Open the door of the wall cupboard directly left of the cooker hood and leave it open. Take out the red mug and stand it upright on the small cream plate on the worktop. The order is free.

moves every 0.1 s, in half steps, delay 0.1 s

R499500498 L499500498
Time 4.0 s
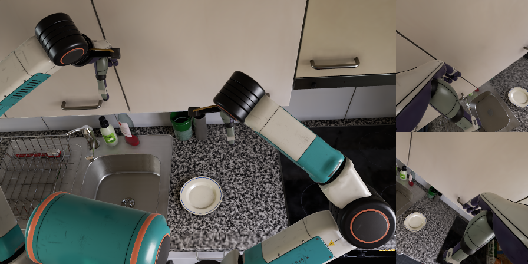C551 R509667390500600500502500600093t515490622i521603619m504605623r487605619l472601598e567663325 L438646410500600500498500400093t515510622i521397619m504395623r487394619l472398598e371636355

hold
R496502499499500504500 L499498498
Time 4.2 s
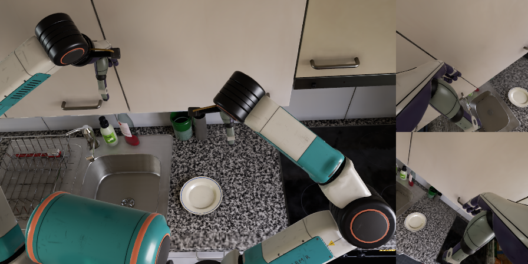C551 R509667390500600500502500600093t515490622i521603619m504605623r487605619l472601598e567663325 L438646410500600500498500400093t515510622i521397619m504395623r487394619l472398598e371636355

R489506499496498509500
R483508499494498516500
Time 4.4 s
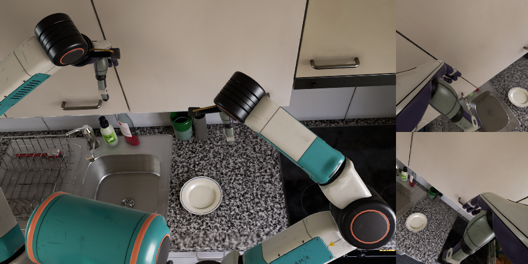C551 R508668389498600499501501600093t515490622i521603619m504605623r487605619l472601598e567663325 L438646410500600500498500400093t515510622i521397619m504395623r487394619l472398598e371636355

R476510494492498523500
R469512492489498528500
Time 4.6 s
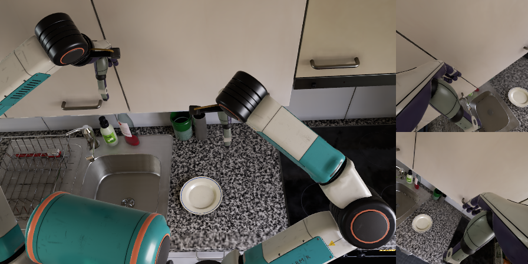C551 R506669389491600497501503600093t515490622i521603619m504605623r487605619l472601598e567664326 L438646410500600500498500400093t515510622i521397619m504395623r487394619l472398598e371636355

R462514490487498535500
R456510490483500542500
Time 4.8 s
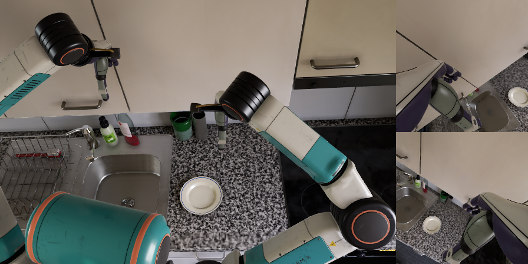C551 R502670388480598492499508600093t515490622i521603619m504605623r487605619l472602598e568666326 L438645410500600500498500400093t515510622i521397619m504395623r487394619l472398598e371636355

R453506486478500548500
R450500483474502555500
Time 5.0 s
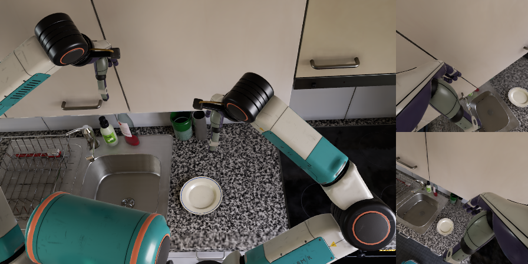C551 R496671387464592485497515599093t515490622i521603619m504605623r487605619l472602598e569668326 L438645410500600500498500400093t515510622i521397619m504395623r487394619l472398598e371636355

R448490479469504561500
R452480478464508564500
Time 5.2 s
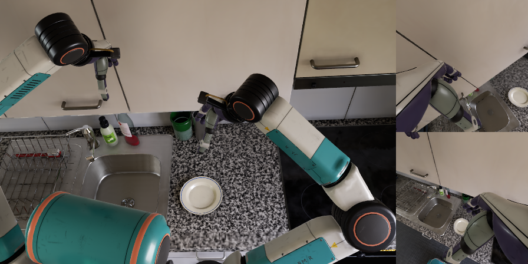C551 R490671384445580477494524597093t515490622i521603619m504605623r487605619l472602598e570671326 L438646410500600500498500400093t515510622i521397619m504395623r487394619l472398598e371636355

R457468481457510570500
R465454485452512574500
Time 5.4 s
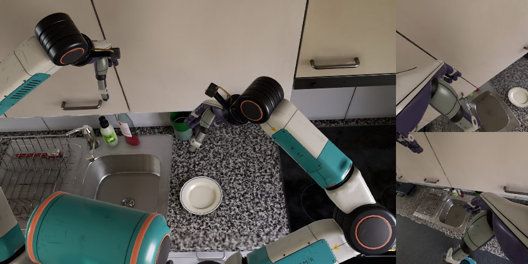C551 R484667382427560468490536593093t515490622i521603619m504605623r487605619l472602598e571675326 L438645410500600500498500400093t515510622i521397619m504395623r487394619l472398598e371636355

R479442491445514578500
R494432500437516580500
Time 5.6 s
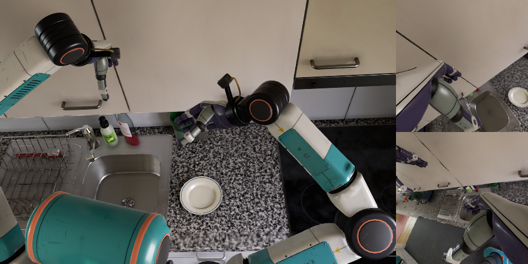C551 R480661380412531463482549585093t515490622i521603619m504605623r487605619l472602598e573678325 L438646410500600500498500400093t515510622i521397619m504395623r487394619l472398598e371636355

R512426513431516581500
R531424529426518583500
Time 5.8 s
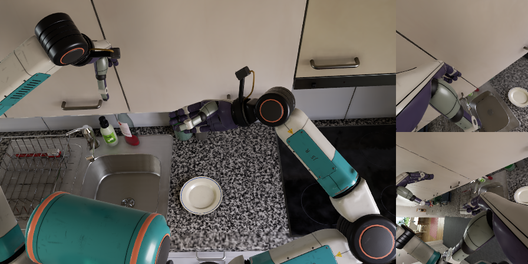C551 R479652381406494466470561573093t515490622i521603619m504605623r487605619l472602598e574683323 L438646410500600500498500400093t515510622i521397619m504395623r487394619l472398598e371636355

R554428543420518585500
R574436556416516586500
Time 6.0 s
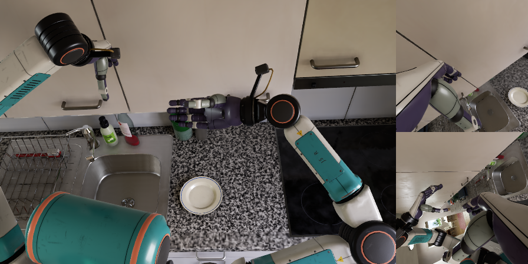C551 R484642385412457479454568557093t515490622i521603619m504605623r487605619l472602598e576686321 L438646410500600500498500400093t515510622i521397619m504395623r487394619l472398598e371636355

R594448567412516587500
R611462577413514589500
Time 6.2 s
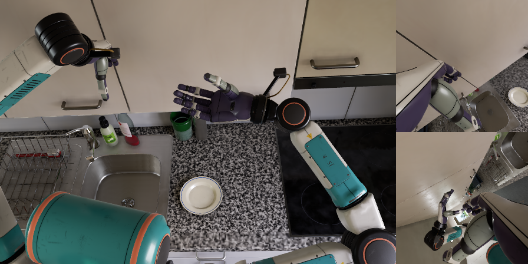C551 R493634393430428503434565538093t515490622i521603619m504605623r487605619l472602598e577690318 L438646410500600500498500400093t515510622i521397619m504395623r487394619l472398598e371636355

R624476582417514590500
R635490581419514589500
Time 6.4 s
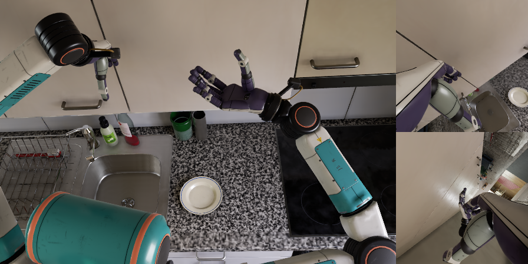C551 R507630403458415532416550523093t515490622i521603619m504605623r487605619l472602598e578693315 L438645410500600500498500400093t515510622i521397619m504395623r487394619l472398598e371636355

R639506575423512590500
R640522569427510589500
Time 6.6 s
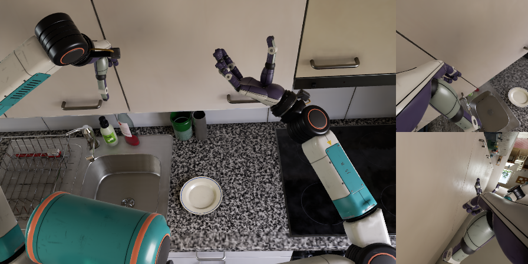C551 R523630412488420558404525515093t515490622i521603619m504605623r487605619l472602598e578695311 L438646410500600500498500400093t515510622i521397619m504395623r487394619l472398598e371636355

R633540559429508588500
R621556547431506588500
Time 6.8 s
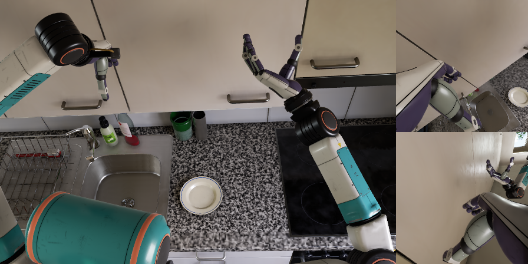C551 R542636422520446582402489517093t515490622i521603619m504605623r487605619l472602598e579697308 L438645410500600500498500400093t515510622i521397619m504395623r487394619l472398598e371636355

R607570534434506585500
R589578523436504582500e501504481
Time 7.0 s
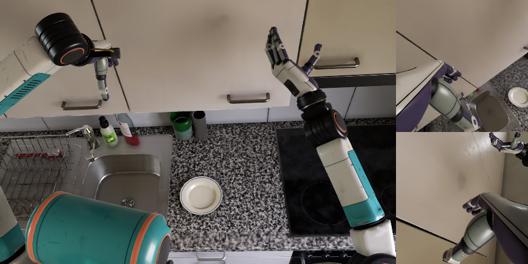C551 R552642426532469590407469522093t515490622i521603619m504605623r487605619l472602598e579697307 L438646410500600500498500400093t515510622i521397619m504395623r487394619l472398598e371636355

R573582509439500579500e501502481
R551584498442498576500e499490475 Le500498500
